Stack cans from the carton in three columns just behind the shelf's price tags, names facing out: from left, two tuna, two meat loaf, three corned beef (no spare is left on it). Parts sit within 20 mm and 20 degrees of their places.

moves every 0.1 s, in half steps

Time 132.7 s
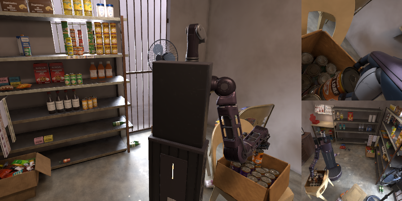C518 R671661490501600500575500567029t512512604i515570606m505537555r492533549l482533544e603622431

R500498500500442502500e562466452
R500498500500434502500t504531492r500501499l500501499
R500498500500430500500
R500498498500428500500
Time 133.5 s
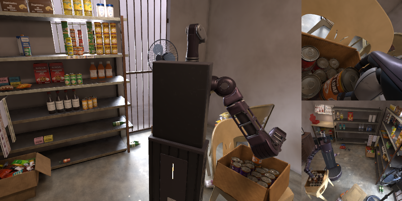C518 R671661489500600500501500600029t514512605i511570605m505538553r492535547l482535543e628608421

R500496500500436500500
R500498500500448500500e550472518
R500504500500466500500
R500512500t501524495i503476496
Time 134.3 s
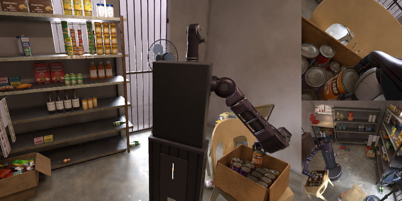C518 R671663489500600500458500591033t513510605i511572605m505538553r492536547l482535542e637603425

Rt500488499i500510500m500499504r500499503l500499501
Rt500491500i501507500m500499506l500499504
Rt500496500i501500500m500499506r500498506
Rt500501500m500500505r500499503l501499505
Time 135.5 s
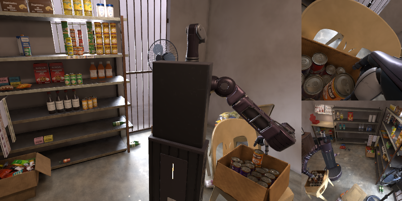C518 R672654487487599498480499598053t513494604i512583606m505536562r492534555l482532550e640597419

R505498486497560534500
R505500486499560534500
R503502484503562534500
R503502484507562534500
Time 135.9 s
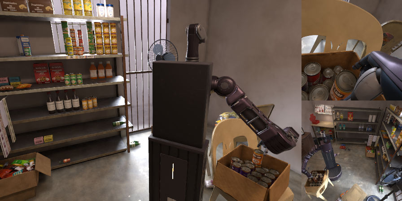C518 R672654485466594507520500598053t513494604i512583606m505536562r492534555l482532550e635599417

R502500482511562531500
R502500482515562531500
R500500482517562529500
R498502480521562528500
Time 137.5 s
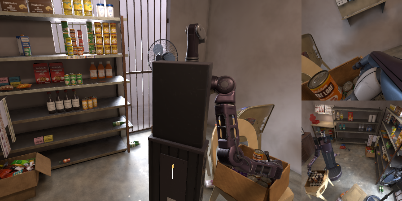C518 R672663469496546589600500504053t513494604i512583606m505536562r492534555l482532550e590618420

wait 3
Ri501501500m500500504
Rt500498499i504503499m499504519
Rt500496499i506505499m499524537
Rt500495499i506505499m500544537
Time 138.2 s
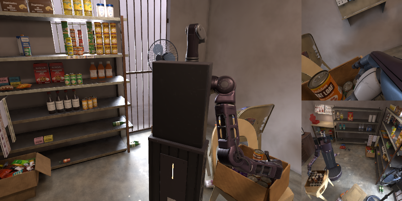C518 R672663469496546589600500504057t513493604i516585606m504540583r492534555l482532550e590618420

Ri502505499m501544523
Ri502502499m501532506
Rm501516500
hold
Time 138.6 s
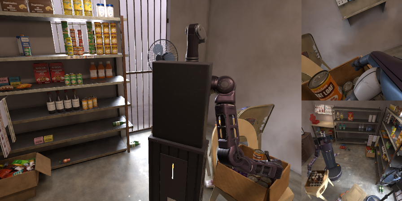C518 R672663469496546589600500504081t513489603i519586605m505587605r492534555l482532550e590618420

R499502506t500504501i501499500m500499500
R497508532500504498500t500508502i500498500m500495500
R493518563500506498500t500503501i500501500m500497500
R493520581500508498500m500499500
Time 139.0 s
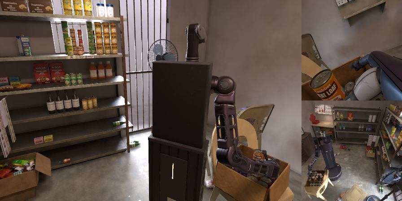C518 R672664474498546589600500503076t513495605i519582607m505585605r492534555l482532550e590619423

R493518581500506500500
R496512571500504500500
R495508559t500505500i500498500m500495500
R497504534i500497500
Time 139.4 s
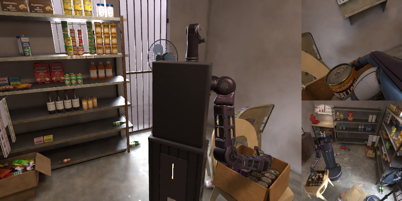C518 R671667487500546589600500500078t513494605i520585606m505585605r492534555l482532550e590622430

Rt500505500i500498500m500495500
Rt500504500i501501499m500495500
Rt500505500i501503498m500495500
Ri501503498m500495500
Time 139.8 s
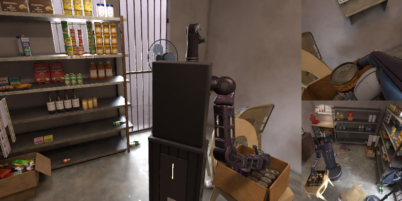C518 R671667489501546589600500500066t513500605i520579607m505579605r492534555l482532550e590623431

R500500502t500504500i500508498m500495500
Rt500504500m500495500
Rt500504500m500495500
Rt500504500m500495500
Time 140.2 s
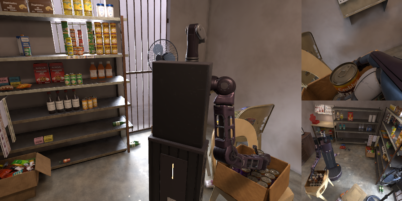C518 R671667489501546589600500500061t513506605i520586605m505572605r492534555l482532550e590623431

Rt500504500m500495500
Rt500504500m500500499
Rt500499500m500499500
Rt500511500i500495502m500494499r500500499
Rt501522497i499489503m500487498r500500498l501501498
Rt502530493i499485503m500484496
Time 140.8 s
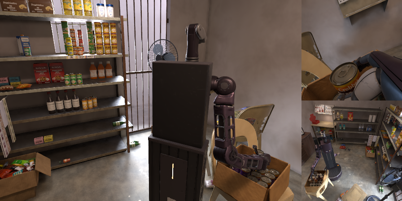C518 R671667489500546589600500500053t513511605i520582607m505570605r492534554l482533549e590623431

R500494500r500500497e505496488
R500474500t501526493i500491500m499479495l501500498e514484457
R500446502t501526493i500492500m499478494r500500498e531464419
R495412508500496500500i500494500r500500498l500500498e541448398
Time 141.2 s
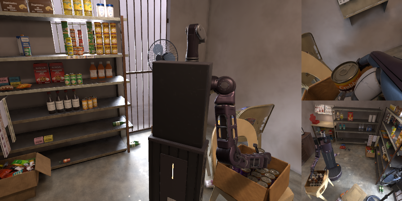C518 R672663489501546589600500499046t513513604i519572608m505571605r492534552l483533547e592620424

R486388519500492500500i500497500m500478494r500500498l500500498e524458426
R470380547502482500500
R456384572502472500500r500500498l500500498
R448390591500464500500
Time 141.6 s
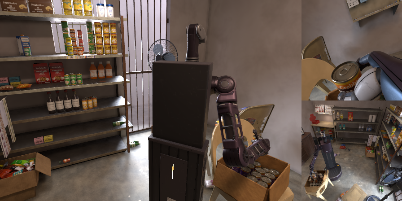C518 R668645494494546589600500507046t514513604i519573608m505571605r492533550l482533545e594615416

R444394597500460500500
R444396597500460500500
R440396600502460500500t500526493r500501499l500501499
R440394600500460500500
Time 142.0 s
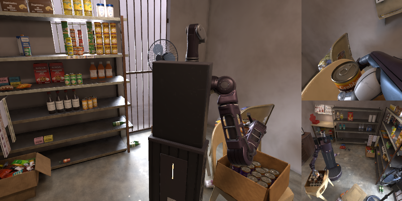C518 R656622514470546583594499534046t513513604i519573607m505571605r492534548l482534543e603618421

R440394600500460500500
R442394599500458500500
R442394599502458500500r499501499l500501500
R440394600502458500500
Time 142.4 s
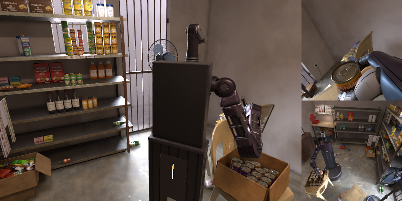C518 R646605530452546574584499554046t513513604i519572608m505571605r492534548l482534543e621618435

R438394600500458500500
R438394598500460500500e603446622
R440390596500462500500e604422615
R440384590500466500500e600404610
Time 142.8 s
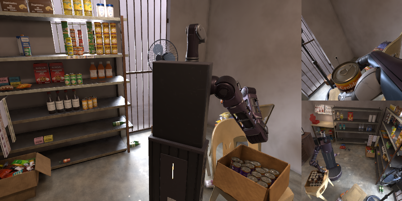C518 R633583551433546558565499576046t513513604i519572607m505571605r491535547l482535543e641609457

R439380580500470500500e584396607
R438374568500478502500e565392603
R437366558500482502500e557380595
R438362546e545372584
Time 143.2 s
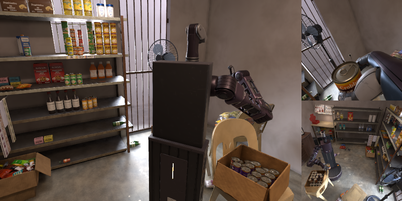C518 R623564563425546547553500585046t513513604i519572607m505571605r491535547l482535543e655589477

R441358533502496500500e536362571
R442356521502502500500e529352554
R441354511502506500500e520338540
R442350503500512500500
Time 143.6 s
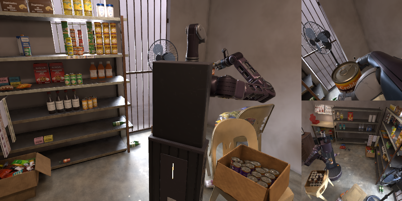C518 R611535570424546546552499586046t513513604i519572608m505571605r491535547l482535543e661561489

R442350499500514500500
R442352497500514500500e479324510
R442354499502514500500e474310482
R453366494502516502500e467330469
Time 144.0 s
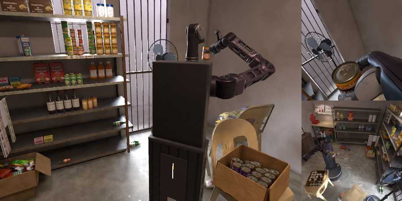C518 R601511571428547551558500582046t513513604i519572607m505571605r491535547l482535543e657530493

R457390492502512502500e456378484
R472432498e469424487
R486468499
R498492500
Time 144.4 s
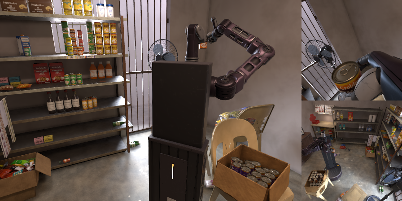C518 R595493570431546556563499577046t513513604i519572608m505571605r491535547l482535543e651514490

hold
hold
B500501500
B501504501
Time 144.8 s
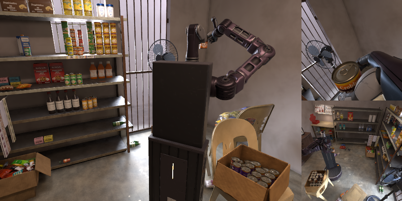C518 R595493570431546557563499577046t513513604i519572607m505571605r491535547l482535543e651514490

B503509503
B505515505
B507521507
B509526508
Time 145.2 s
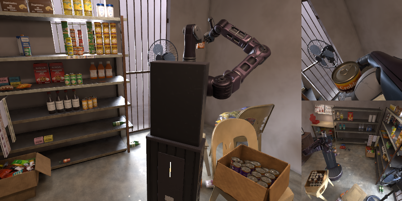C518 R590493575431546556562499578046t513513604i519572607m505571605r491535547l482535543e646514496

B511531510
B512536511
B513540513
B515545514
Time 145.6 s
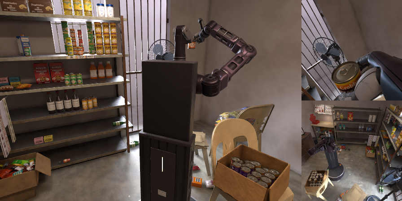C518 R576493587429546554560499580046t513513604i519572608m505571605r491535547l482535543e635514510

B517549516
B518554517
B519557519
B520561520
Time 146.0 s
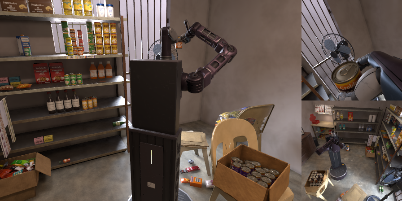C518 R555493604426546550556499583046t513513604i519572607m505571605r491535547l482535543e617514530

B520564520
Rt499526493i501497500r500501500 B521567521
B522569522
B524572523
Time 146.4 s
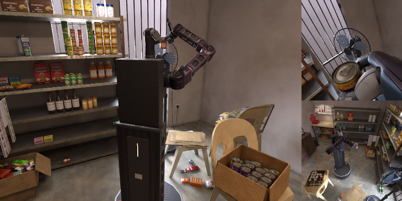C518 R530493622424546546552499586046t512513604i519572607m505571605r491536547l482535543e593514555

B524573523
B524574524
Rt502526493m499477494 B524576524
B524576524
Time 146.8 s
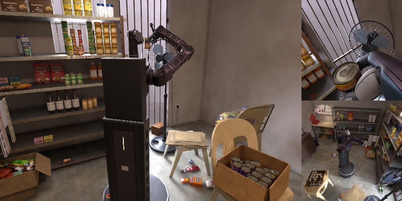C518 R497493643421546541546499589046t511513604i520572607m505571605r491536547l482535543e564514580

B524576524
B524575524
B524575524
B524573524
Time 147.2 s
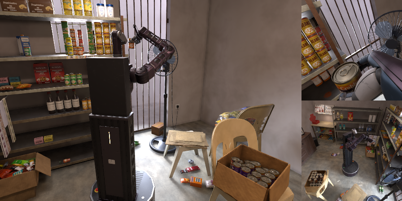C518 R457493665418546535539499592046t511513604i520572607m504571605r491536547l482535543e533514604

Rt503526493 B524572523
B523570522
B522567521
B521565521
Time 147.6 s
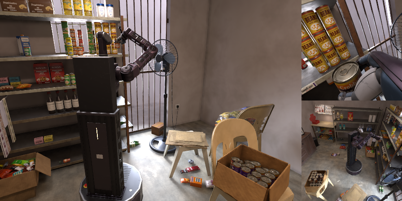C518 R427493679416546530534499594046t513513604i520572607m504571605r491536547l482535543e503514624

B520562520
B519559519
B518555518
B516550516
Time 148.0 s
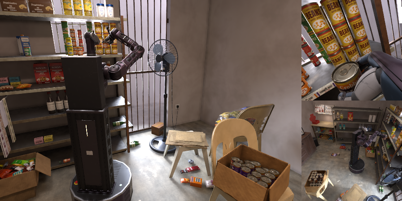C518 R393493691415546525528499596046t513513604i520572607m504571605r491536547l482535543e476514640

B516547515
B514542513
B513538512
B510532510
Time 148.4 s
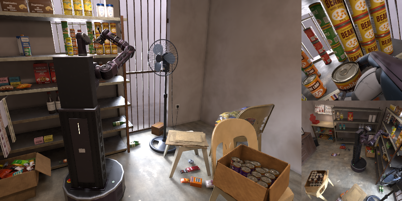C518 R371493699414546521524499597046t513513604i520572607m504571605r491536547l482535543e456514650

B509527509
B507522507
B506516505
B504511503
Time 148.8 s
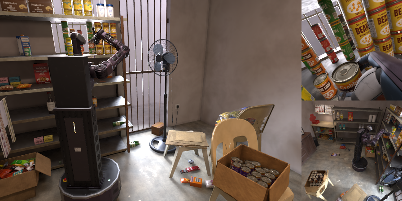C518 R360493702413546520522499598046t513513604i520572607m504571605r491536547l482535543e446514656

hold
Rt500526493i499496500
hold
hold
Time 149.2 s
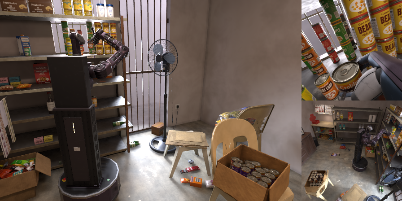C518 R359493702413546520522499598046t513513604i519572607m504571605r491536547l482535543e444514656

hold
hold
R474476506
R453452514
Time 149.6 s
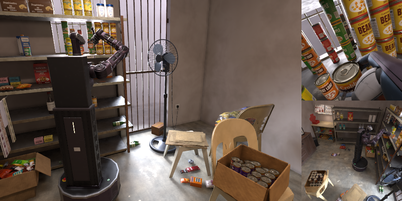C518 R358492703413546520522499598046t512513604i519572607m504571605r491536547l482535543e443513657

R431444520498500498500
R424456527
R424476531
R429490534
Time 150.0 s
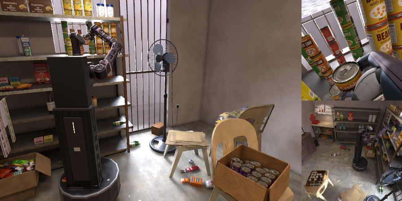C518 R346484707414547519521501598046t512513604i519572607m504571605r491536547l482535543e427506660

R429500534
R429502534
R429502532
R432504530e432494502
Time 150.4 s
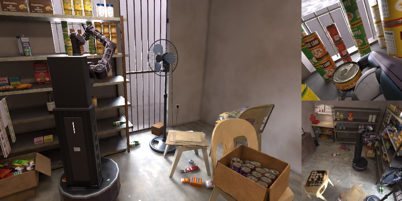C518 R332484716414547519521501598046t512513604i519572607m504571605r491536547l482535543e414506662

R450508520
R469510513
R488514503
R498516498t500520496i500498500m501483496
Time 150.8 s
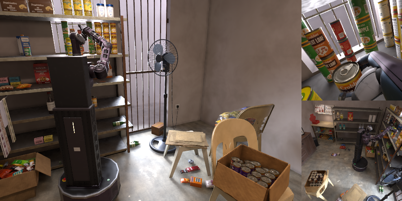C518 R325486719414547519522500598046t512513604i519572607m504571605r491536547l482535543e407506663

Rt500507499i500499500m501494499
R500504496t500499500i500501500m500501500
Rt500497500i500503501m499503500
Rt500496500i500505500m499505500
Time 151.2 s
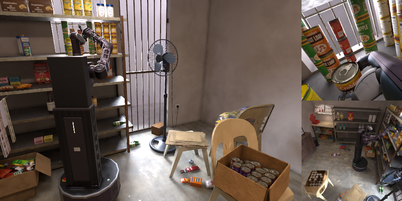C518 R325487719414546519522500598050t512511604i519574607m505574605r491536547l482535543e408507663

Rt500487500i500510499m500506500r500499504l501498502
Ri500510498m501503500r500499503l500499502
Rt501493500i501511497r500498506l500498505
Rt501499500i501506498r500500503l500499503
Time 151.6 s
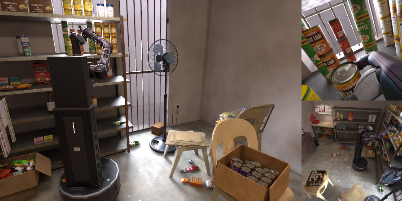C518 R325488719414546519522500598069t512499605i519585606m505578605r491535551l482534545e408507663

Rt500501500i501499500r500500503
Rt500501500i500495500r500500502l501500501
Rt500501500i500493500l501500501
Ri500494500l500500501
Rr500500501l500500502
hold
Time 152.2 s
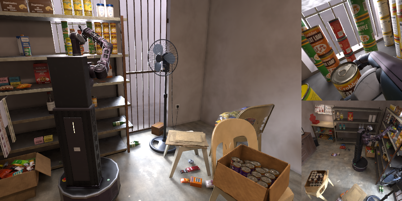C518 R325488719414546519522500598065t513501605i520578605m505578605r492534555l482533549e408507663

hold
R502498498t500499500i500501500m500501500
R524496494
R547494488
R567492482
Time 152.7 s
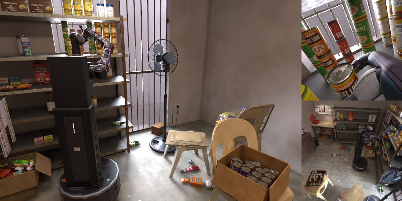C518 R329487718414546519522500598066t513500605i520579605m505579605r492534555l482533550e412507663

R570492478t500497500i500503500m500503500
R574490469e575502485
R579490457
R587488440
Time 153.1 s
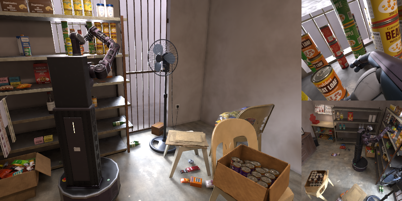C518 R341486714413546519522500598072t512497605i520582605m505581605r492534555l482533550e426507661

R592486430e595500462
R586488432e590494452
R571490442e574494453
R541494462
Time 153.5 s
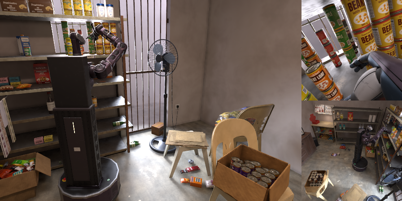C518 R360483701413546520522500598072t513497605i520582605m505582605r492534555l482533550e442507653

hold
hold
hold
hold
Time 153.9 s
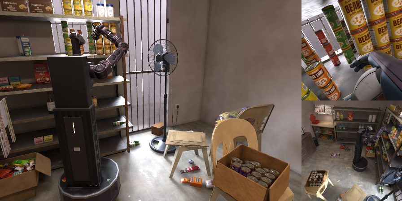C518 R362483699413546519522500598072t513497605i520582605m505582605r492534555l482533550e444507651

Rm500499500
Rt500498500i498502500m499488498
Rt500496499i495505499m499466485
Rt500494499i494506499m500461470
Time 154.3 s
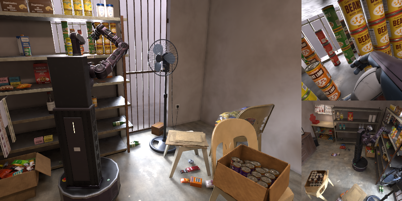C518 R362483699413546519522500598068t512495604i518584605m504566602r492534555l482533550e444507651

Rt500494499i495505499m501470461
hold
hold
Rm500499496
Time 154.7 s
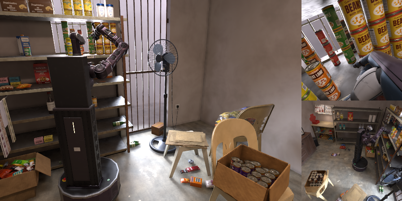C518 R362483699413546519522500598060t512489603i513588604m505537564r492534555l482533550e444507651

hold
R503500488t500512501i499488501
R510500471e522492476
R513498467i500489500e527490470
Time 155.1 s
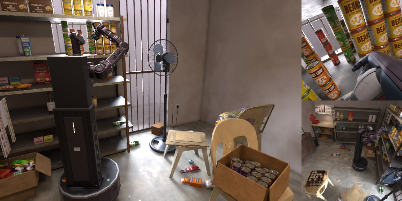C518 R363483696414546519522500598044t513500604i512576606m505536563r492534555l482533550e446507650

R508498475t500508501i500495501m500500499
Rt500503500i500499500
Rt500502500
hold
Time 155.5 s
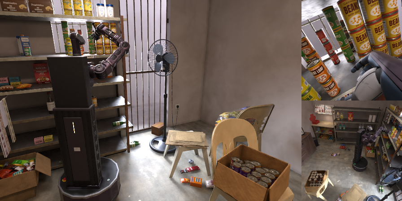C518 R364483694414546519522500598038t513504605i512574606m505536562r492534555l482533550e448506647

Rm500500501
hold
hold
R498498496
hold
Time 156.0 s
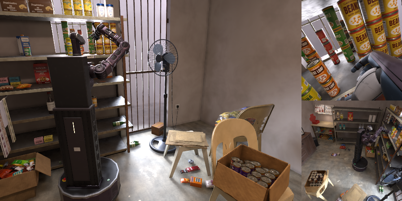C518 R364483694413546519522500598039t512504605i512574606m505536563r492534555l482533550e448506647

hold
B500499499
B499496498
B498491495
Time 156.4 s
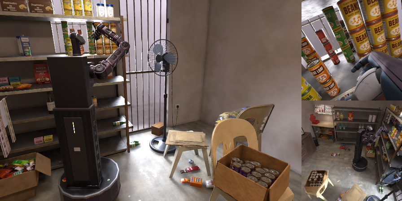C518 R364483694414546519522500598039t512504605i512574606m505536563r492534555l482533550e448506647

B497486492
B496481489
B495476486
B494472483
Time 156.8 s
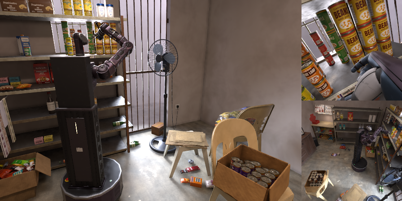C518 R373483692414546521524500597039t512504605i512574606m505536563r492534555l482533550e457506643

B493468481
B492463479
B491460477
B490456474
